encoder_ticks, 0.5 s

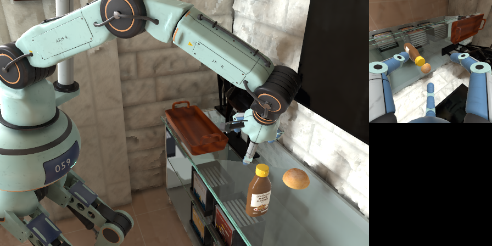R joints -3 48 59 31 78 -103, 564 155 815, -25 50 -83, -2 86 52, 93, tips 0 -57 147, 46 27 147, -46 27 147. Torso joints 155. Camera 705 -599 1272, -36 80 -47, 91 41 0
2018,2599,2718,2399,2938,872,93,0,-57,147,46,27,147,-46,27,147,155

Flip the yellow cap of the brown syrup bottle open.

1937,2672,2617,2266,2894,787,67,0,-45,147,31,18,145,-31,18,145,155
